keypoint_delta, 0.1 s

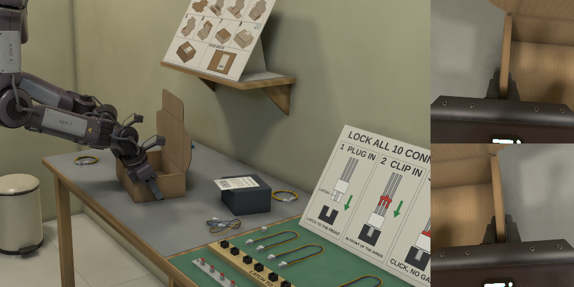R -153 630 1486, 44 88 18, 37 1 -93, 14. L -239 628 1699, 45 87 19, 38 0 -93, 9. Base. Camera 1452, 1 30 95, 100 -3 0

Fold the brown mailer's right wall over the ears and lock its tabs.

R498508499492497539522496464 L500502501518498462488498537 B500500500
